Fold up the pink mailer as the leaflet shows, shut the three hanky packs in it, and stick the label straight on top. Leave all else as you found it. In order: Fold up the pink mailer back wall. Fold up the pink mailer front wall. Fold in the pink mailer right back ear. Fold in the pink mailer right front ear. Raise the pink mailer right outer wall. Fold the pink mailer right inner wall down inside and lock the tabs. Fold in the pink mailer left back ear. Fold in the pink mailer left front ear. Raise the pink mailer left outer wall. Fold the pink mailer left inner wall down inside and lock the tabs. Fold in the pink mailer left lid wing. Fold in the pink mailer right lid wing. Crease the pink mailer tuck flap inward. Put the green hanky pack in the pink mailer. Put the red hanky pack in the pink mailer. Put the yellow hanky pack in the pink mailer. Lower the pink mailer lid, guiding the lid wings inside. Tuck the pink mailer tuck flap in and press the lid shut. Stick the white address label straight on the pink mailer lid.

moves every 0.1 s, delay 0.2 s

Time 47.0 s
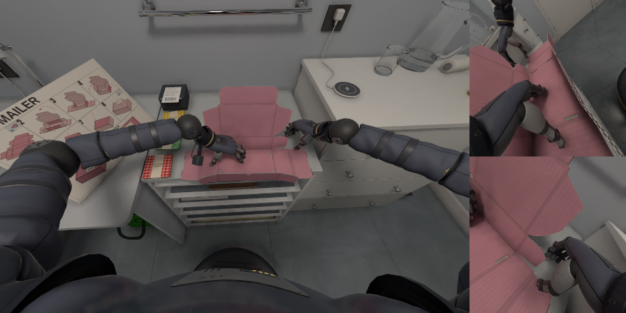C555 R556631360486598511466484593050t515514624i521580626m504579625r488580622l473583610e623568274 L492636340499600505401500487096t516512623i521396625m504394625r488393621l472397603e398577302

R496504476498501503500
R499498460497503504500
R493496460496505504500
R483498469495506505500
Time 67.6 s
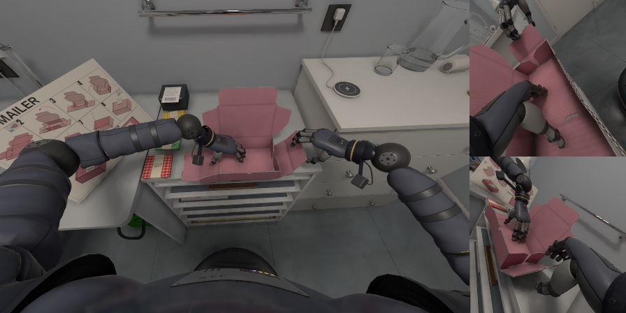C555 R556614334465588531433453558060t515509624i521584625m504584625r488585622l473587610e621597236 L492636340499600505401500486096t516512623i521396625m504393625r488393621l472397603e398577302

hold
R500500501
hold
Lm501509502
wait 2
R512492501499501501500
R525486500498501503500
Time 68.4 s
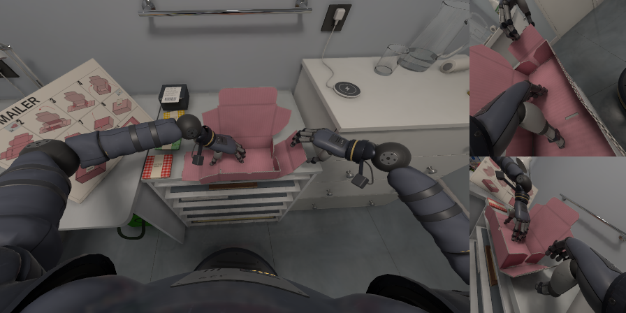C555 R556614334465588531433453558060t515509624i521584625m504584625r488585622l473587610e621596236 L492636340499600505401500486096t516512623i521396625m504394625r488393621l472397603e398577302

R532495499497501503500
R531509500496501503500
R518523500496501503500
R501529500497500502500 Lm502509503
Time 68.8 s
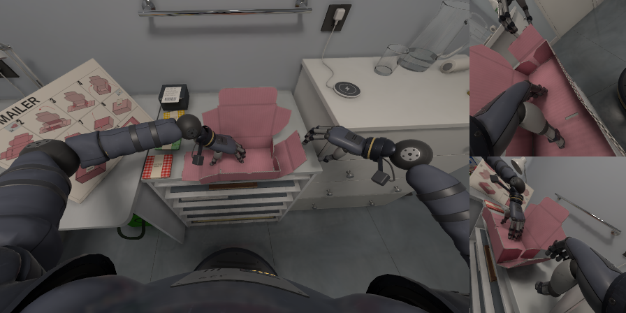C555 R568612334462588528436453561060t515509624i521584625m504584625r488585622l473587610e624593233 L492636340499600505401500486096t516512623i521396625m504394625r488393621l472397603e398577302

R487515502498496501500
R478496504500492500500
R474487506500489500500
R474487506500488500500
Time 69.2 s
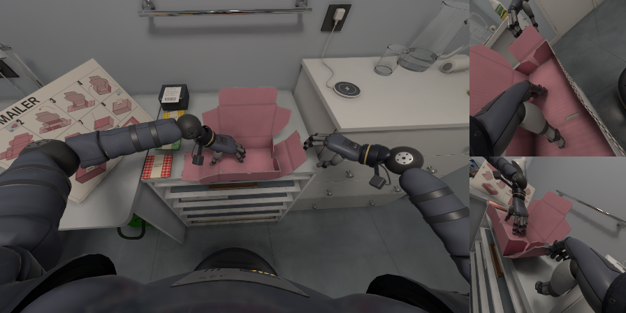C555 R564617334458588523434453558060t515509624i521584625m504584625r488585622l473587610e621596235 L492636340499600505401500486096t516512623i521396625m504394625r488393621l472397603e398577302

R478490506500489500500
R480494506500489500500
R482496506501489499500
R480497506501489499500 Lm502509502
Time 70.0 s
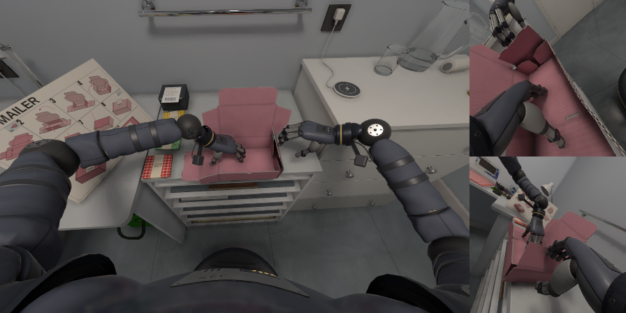C555 R542613338454588510416453528060t515509624i521584625m504584625r488585622l473587610e612601258 L492636340499600505401500486096t516512623i521396625m504394625r488393621l472397603e398577302

R485517506502485493500i500501500
R489517505501486492500
R494511504500491495500
R498505502500497498500
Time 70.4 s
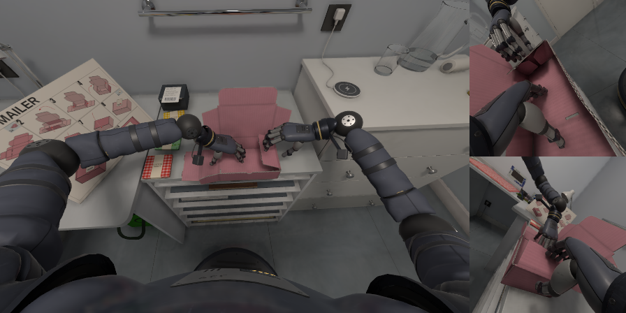C555 R534620339461592502408461506060t515509624i521584625m504584625r488585622l473587610e605601269 L492636340499600505401500486096t516512623i521396625m504394625r488393621l472397603e398577302

hold
R500501501
R499502501500500499500t500505500i500496500m500496501r500496500l500497500
R498506501500497497500i500495500r500495500l500491500
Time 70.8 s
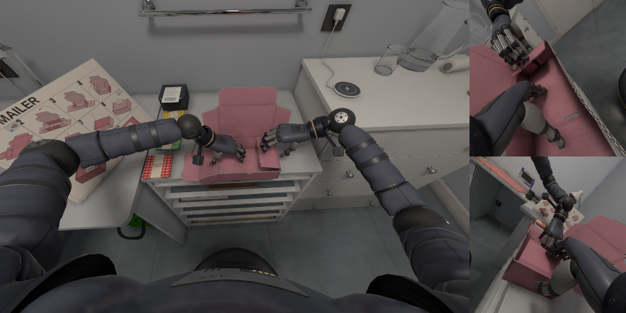C555 R534621340462593502407462504060t515509624i521584625m504584625r488585622l473587610e604601271 L492636340499600505401500486096t516512623i521396625m504394625r488393621l472397603e398577302

R496510500500493494500t500505500i500495500m500495500r500495500l500497499 Lm501508502
R495511500500491493500t500504500i500495500m500495500r500495500l500498499
R496511500500492492500t500504500i500495500m500495500r500496500l500498500e490499512
R498511501500495490500t500499500i500500501m500499500r500496500l500496500 Lm501509503
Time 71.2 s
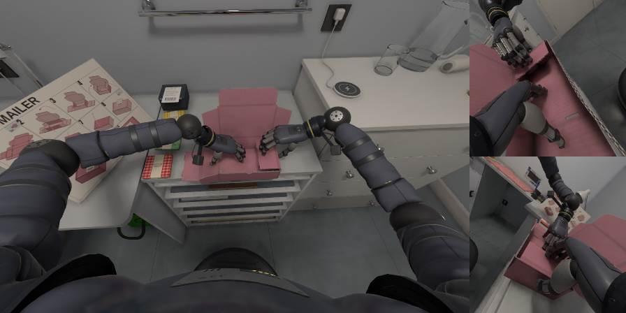C555 R533624339469595499405469496050t515514624i521579625m504580625r488579622l473581609e602600274 L492636340499600505401500486096t516512623i521396625m504393625r488393621l472397603e398577302

R498511501500498488500t500506500i500498500r500497500l500496500
R499510502501500488500
R501508502501500490500t500508499i500496499m500498500r500497500l500497500
R501505502i500496500m500497500r500497500l500497500
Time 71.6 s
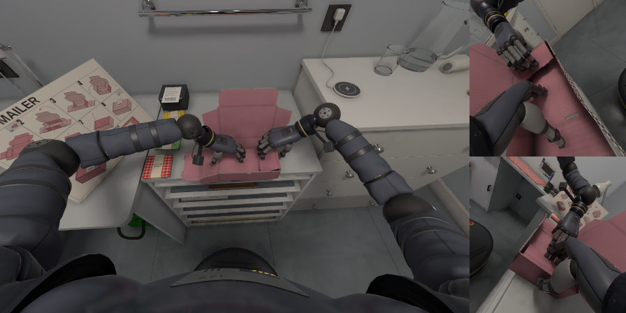C555 R533628339485599499402485491045t515517624i521576625m504579625r488575622l473577609e600598278 L492636340499600505401500486096t516512623i521396625m504393625r488393621l472397603e398577302

R500503502500500498500i500496500m500497500r500497500l500497500
Rt500504500i500495500m500497500r500497500l500498500
Rt500504500l500498500
Rt500505500m500498500r500498500
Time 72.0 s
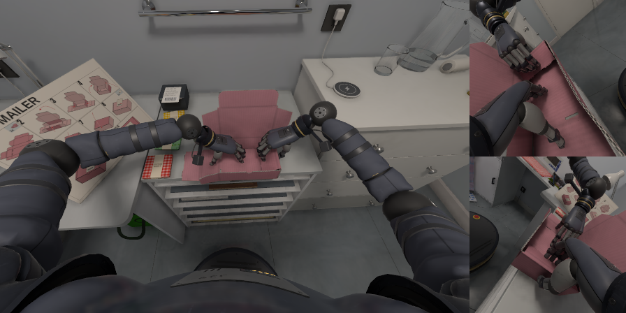C555 R533629340490599499401490491040t515520624i521574625m504576625r488571622l473573609e600597279 L492636340499600505401500486096t516512623i521396625m504393625r488393621l472397603e398577302

R500503502t500506499i500495499m500498500r500498500l500498500
R501506503500500498500t500507499i499494499m500498500
R502508504500500496500t500509499i499493499m500497500l500498500
R502507505500501496500t500509499r500499500
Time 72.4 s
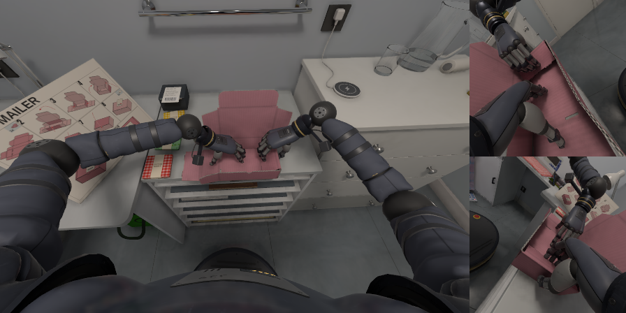C555 R534630340491600499401491491037t516522624i521573625m504573625r488569622l473571609e600597280 L492636340499600505401500486096t516512623i521396625m504393625r488393621l472397603e398577302

R502507505501501497500t500509499i500493499m500497500r500498500l500498500
R502507505501500497500t499509498i500492499m500497499l500498500
R502507505500500497500t499510498i500492499m500496499r500497500l500498500 Lm502509502
R502506504t499510497i499492498m500496499l500497500
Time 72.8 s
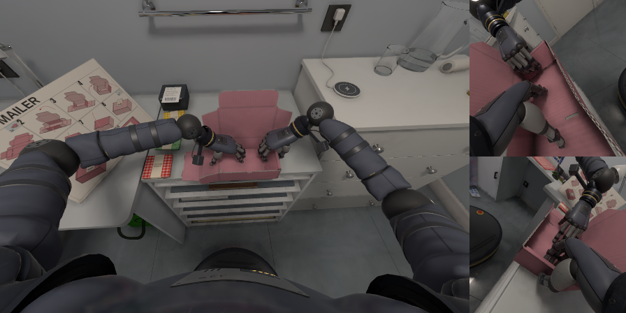C555 R535632341498600500400498491025t517528623i521567625m504570625r488567622l472569609e599597281 L492636340499600505401500486096t516512623i521396625m504393625r488393621l472397603e398577302

R503505503t499510498r500497500
R503505503t499511497i499492498m500497499l500498500
R504506503t499511498i500490498
R505506503t499512497i500489498m500496500r500497499l500499500
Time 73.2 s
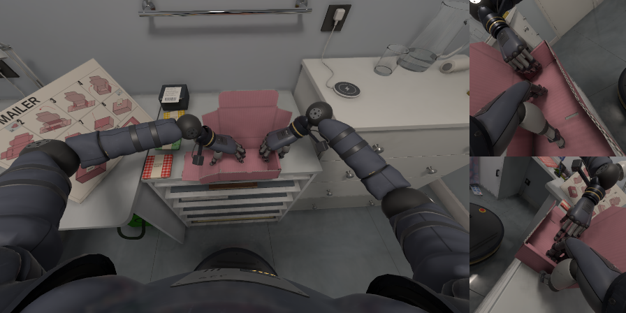C555 R536633341499600500400499490020t517532622i521567624m504567624r488565622l472566609e599597281 L492636340499600505401500486096t516512623i521396625m504393625r488393621l472397603e399577302

R504506503t499512496i500488497m500496499r500497499l500499500
Rt499513496i499487496m500495499r500496499 Lm502510502
Rt499514496i499486496
hold
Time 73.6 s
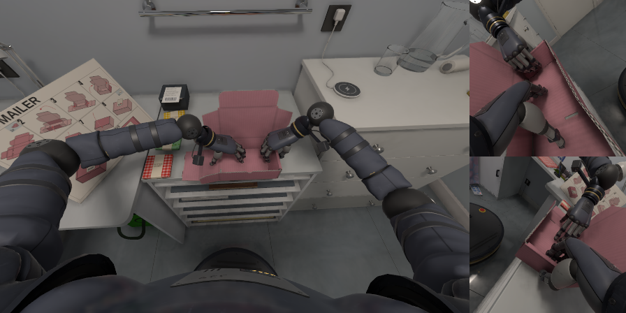C555 R536633341498600500400498490019t517533622i522567625m504566624r488565622l472565609e600596281 L492636340499600505401500486096t516512623i521396625m504393625r488393621l472397603e399577302

Rt499516495i499486496m501494498r500496499
hold
Rt499518494i499484496r500495498 Lm503511502
hold
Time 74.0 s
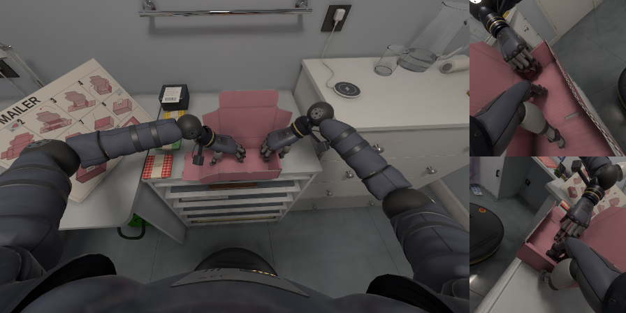C555 R536633341498600500400498490018t516533623i521566625m504566624r487564622l472565609e600596281 L492636340499600505401500486096t516512623i521396625m504393625r488393621l472397603e399577302

R503503503500501502500t499519493i499483495m500493498
R501496503500501505500t499520492 Lm503511503
R500493503499501506500t500523491i499481494m500491497r501496499l500497500
R501493503500501506500t500524490i500482494l500496500 Lm502511503
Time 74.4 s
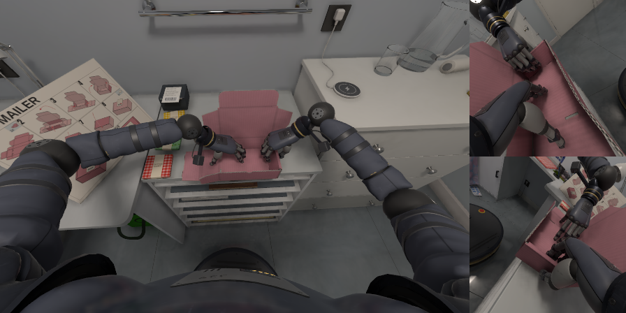C555 R537632341495600499401495491014t516534623i521563625m504563624r487562621l472565609e600597280 L492636340499600505401500486096t516512623i521396625m504394625r488393621l472397603e399577302

R501494503501500502500t501525490m500493498r501497500
R500496502501500497500t502525489i500485494m500494498r500499500l500497500
R499498502501500495500i499485494m500494499r500499500l500497500 Lm502509503
Rt501524489i498484494m500493498r500499500l500497500
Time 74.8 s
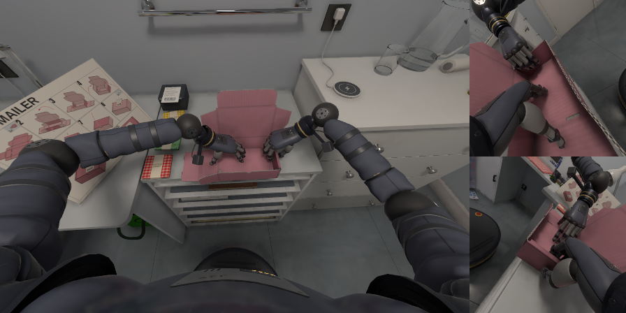C555 R537632341494600499401494491004t515539622i522558624m504559623r488559620l472561609e600597279 L492636340499600505401500486096t516512623i521396625m504395625r488393621l472397603e398577302

R499497502500500499500i498483494 Lm501509503
Rt502526488i499483493m500493497l500498500
Ri500482493m501492498r500498500l500498500 Lm502508502
R500503501t501522491i500486495m501494498r500499500l500498500 Lt499489502i500507501m501509501r500508500l500506503
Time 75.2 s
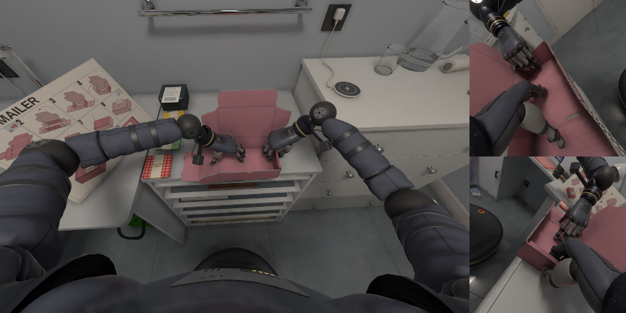C555 R537632341497600499400497491004t515539623i521557625m504558623r488559621l472558609e600596280 L492636340499600505401500486096t516512623i521396625m504395626r488393621l472397603e398577302

R500514501t500517493i498489496m500495498 Lt499485502i500512501m500512500r500512500l500510505
R500519500t499514495i498491497m500496499l501499500 L496505497i500510500m500512500r500512500l500510505
R500519500t501514495i498492497m500498500 L496491498t500492500m501513500r500512500l500512503
Rt501512496i499493497 L499481500497497502500i501510499m501512500r500512500l500511502
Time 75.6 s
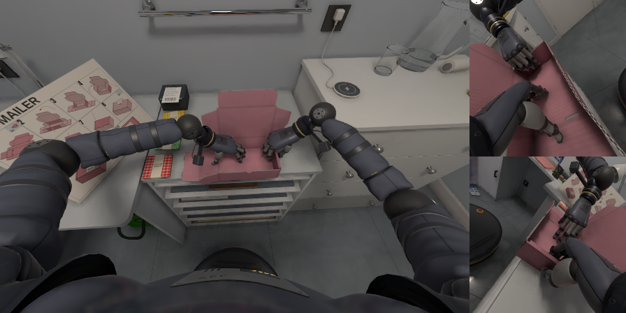C555 R537633342495600501400496491004t515538623i521557625m504557623r488558621l472557609e600597280 L492636340498600505401499486083t514500625i520404626m503400625r488404621l472406608e398577303

Rt501511497i500494498m500499500r499500500 L507479499498491498500i500511500m500512500r500512500l500506500
Rt501510497i500494498 L511484496499486495500t500499498i500512500m500512500r500505500l500503500
L512487495499484494500t500491499i500506500m500505500r500505500
Rt500509497i499495498 L512488495499484494500t500490500i500504500m500505500
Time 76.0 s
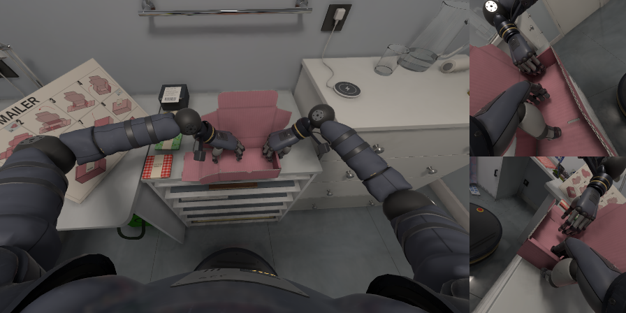C555 R537635342496600501400496491005t516538623i521557625m504558624r487558621l473557609e600597280 L494628338500600502403501474064t515496624i521417625m504416625r488417622l472417609e397574302

L512488495499484494500t500496500i500502500m500501500l500501500
Ri500495499 L512488494499484493500t500499500i500501500m500502500
L513488494499483493500t500498500i500501500
L514489494500483494500t500493500i500503500m500502500
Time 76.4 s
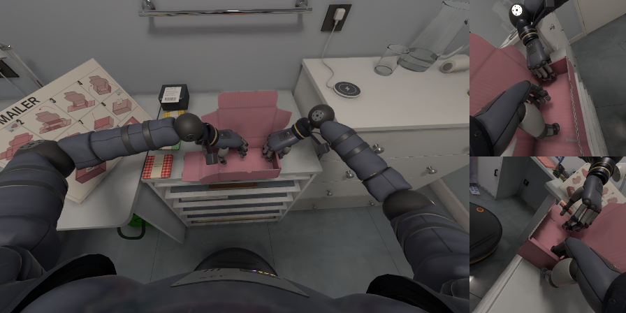C555 R537635342496600501400496491005t516538623i521557624m504558624r487558621l473557609e600597279 L500622335509600502413509452053t515488624i521421625m504419625r488420622l473418609e397577300

L515489494501484494500t500498500i500501500m500501500
L517489493502484495500i500499500
L517490492502483496500
R501509499 L518492491502483496500
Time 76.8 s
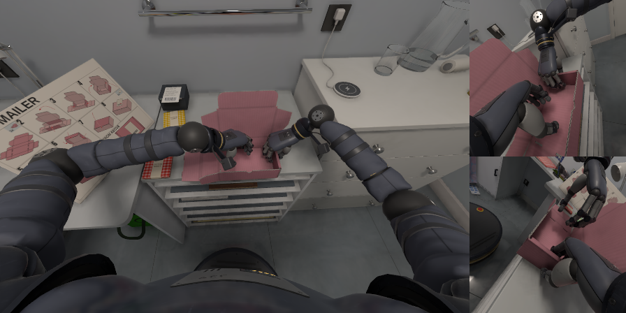C555 R537635342496600501400496491005t516538623i521557625m504558624r487558621l473557609e600597279 L506617332517598507429517432048t515485624i521422625m504421625r488420622l472418609e401584300

L519496490503483496500e527519503
Rt500508498m500499500 L519499489503483496500
L520502488503483496500
L522504488503483497500
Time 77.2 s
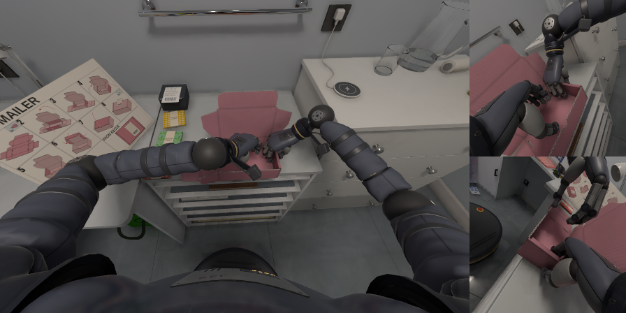C555 R537635342496600501400496491005t516538623i521557625m504558624r487558621l473557609e600597279 L515615327520597516450524417050t515485624i521421625m504421625r488420622l472418609e413593301

L523506489503483497500
L526506488503486498500
L532507485502492500500e545511498
L529506486502497501500e537505500
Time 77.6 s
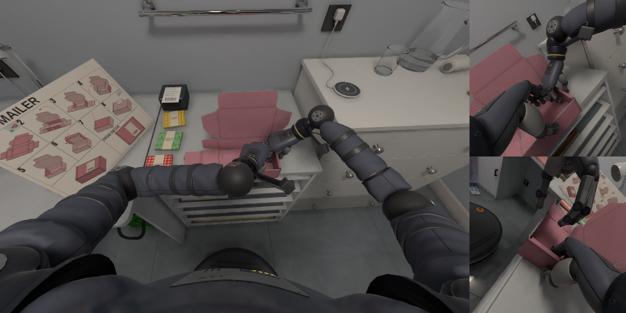C555 R537635342496600500400496491005t516537623i521557625m504558624r487558621l473557609e600597279 L527617321520595526475530408050t515485624i521421625m504421625r488420622l472418609e431603299

L515504493
L503502499500500501500
hold
L500500501
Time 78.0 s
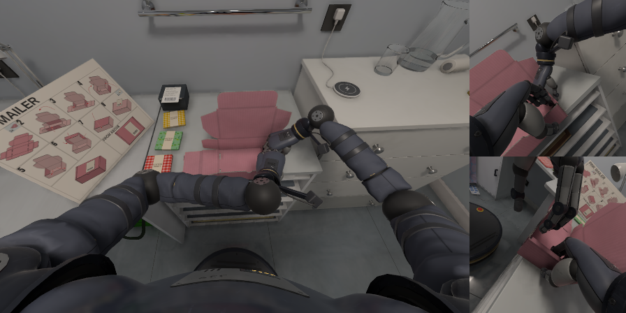C555 R537635342496600500400496491005t516538623i521557625m504558624r487558621l473557609e600597279 L532618318518594527476531408050t515485624i521421625m504421625r488420622l472418609e441604298

L502501503
L503505506
L503510506
L501517504
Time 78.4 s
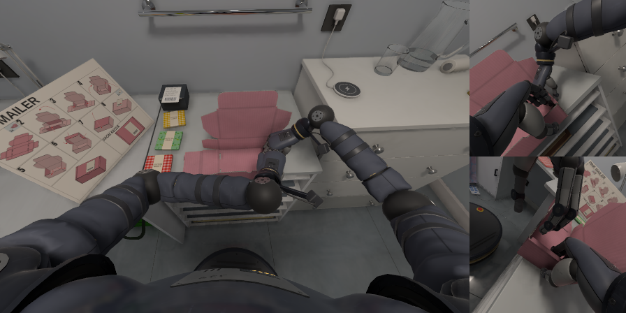C555 R537635342496600500400496491005t516538623i521557625m504558624r487558621l473557609e600597279 L533619319518595527475531408050t515485624i521421625m504421625r488420622l472418609e442604298

L501521501
L500522501
L499524501
Li500503501
